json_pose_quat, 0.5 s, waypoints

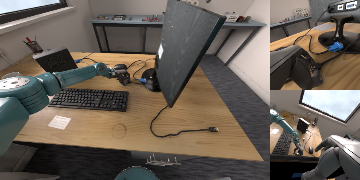R 616 -239 422, -20 17 -97, 64 77 1, 49, tips 15 3 124, 16 91 125, 6 44 74. L 677 -8 -3, -21 -46 -86, -89 46 -2, 7, tips 18 -33 106, 18 -64 107, 6 -45 62. Base. Camera 222 -8 442, 65 -7 -75, -10 -99 0
{"right": {"position": [0.616, -0.239, 0.422], "rotation": [0.121, -0.335, -0.933, -0.046], "gripper": 0.049, "thumb": [0.015, 0.003, 0.124], "index": [0.016, 0.091, 0.125], "middle": [0.006, 0.044, 0.074]}, "left": {"position": [0.677, -0.008, -0.003], "rotation": [0.218, 0.499, -0.826, 0.146], "gripper": 0.007, "thumb": [0.018, -0.033, 0.106], "index": [0.018, -0.064, 0.107], "middle": [0.006, -0.045, 0.062]}, "base": [0.000, 0.000, 0.000]}

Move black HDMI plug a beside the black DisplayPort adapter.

{"right": {"gripper": 0.050, "middle": [0.006, 0.044, 0.075]}, "left": {"thumb": [0.018, -0.032, 0.106], "index": [0.018, -0.065, 0.108], "middle": [0.006, -0.044, 0.063]}}
